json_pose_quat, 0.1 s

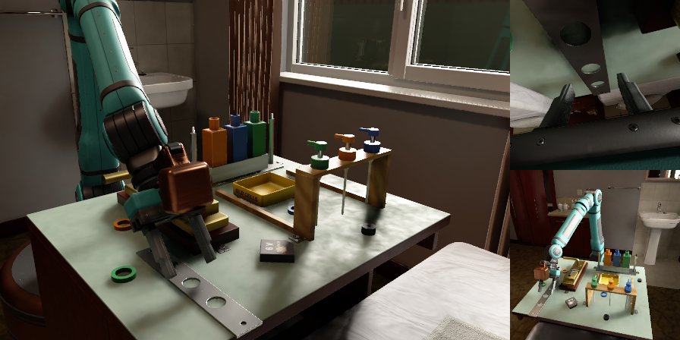R 774 -181 37, 65 -2 -76, 4 100 0, 60. Camera 1263 -513 386, -68 65 -33, 69 73 1
{"arm": {"position": [0.774, -0.181, 0.037], "rotation": [0.345, 0.020, 0.938, -0.005], "gripper": 0.060}}

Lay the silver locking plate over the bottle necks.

{"arm": {"position": [0.779, -0.183, 0.035], "rotation": [0.355, 0.022, 0.935, -0.007]}}
